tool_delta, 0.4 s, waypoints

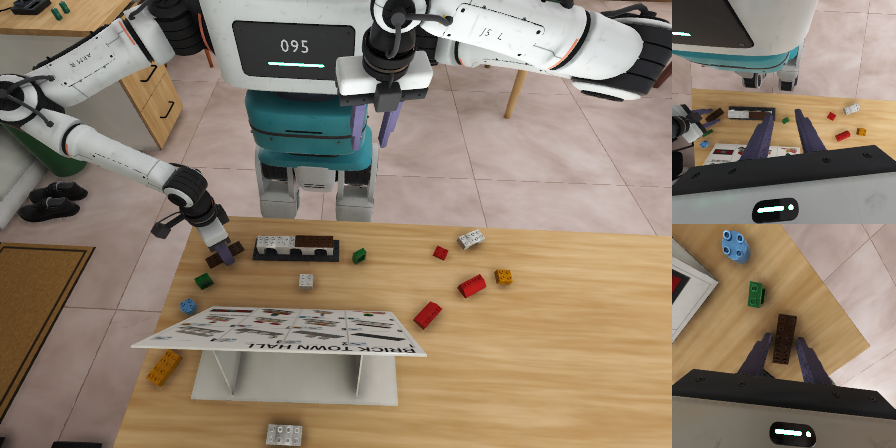R -283 727 402, 0 100 1, -59 -1 81, 48. L 64 402 458, -3 98 20, 99 0 16, 41. Base. Camera 741, 1 83 56, 100 -1 0

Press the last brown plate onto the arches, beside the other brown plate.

R500500500501500501452 L500500500
